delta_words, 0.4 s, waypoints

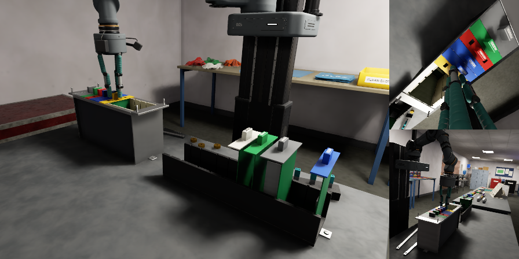R -277 202 875, 1 100 2, -79 -1 61, 27. Base. Camera 408, 1 36 93, 100 -2 0

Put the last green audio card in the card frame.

R right 24 up 44 near 20 tipaway 0 open 5 B500500500
